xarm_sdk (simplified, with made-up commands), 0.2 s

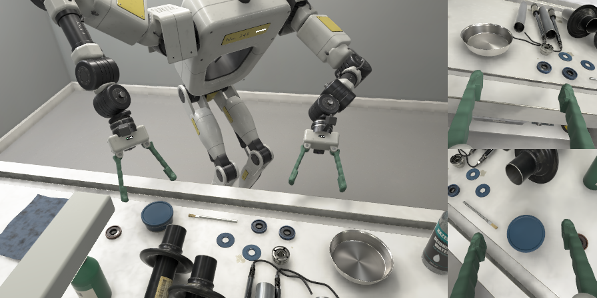R 520 -586 955, 64 0 -77, 0 -100 0, 124. L 744 -183 911, 61 -66 -44, -73 -68 2, 124. Camera 1191 -752 1572, -68 41 -61, 55 83 -5
right.set_servo_cartesian([519.8, -586.2, 954.5, -179.9, -39.5, -0.1])
right.set_gripper_position(847)
left.set_servo_cartesian([743.7, -182.9, 911.4, 177.2, -64.2, -44.5])
left.set_gripper_position(850)

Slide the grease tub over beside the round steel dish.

right.set_servo_cartesian([528.1, -587.1, 944.5, -179.9, -39.5, -0.1])
right.set_gripper_position(706)
left.set_servo_cartesian([743.8, -182.4, 911.3, 177.2, -64.2, -44.5])
